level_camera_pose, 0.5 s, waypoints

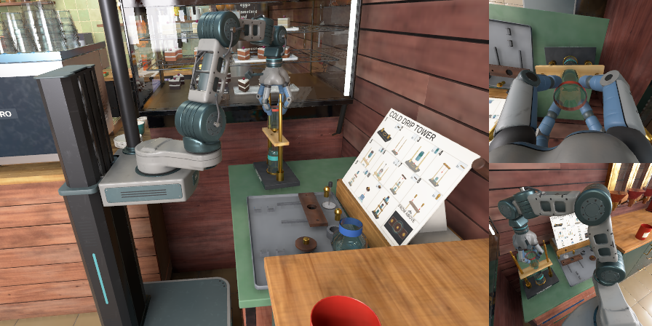R 100 341 1261, 0 100 0, 57 0 82, 50, tips 0 -34 156, 34 0 157, 0 34 157, -35 0 157. Camera 625, -2 41 91, 100 4 0
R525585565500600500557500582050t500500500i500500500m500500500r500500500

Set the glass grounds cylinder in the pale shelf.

R525586565500600500557500582035t500520492i469500484m500467484r532500485
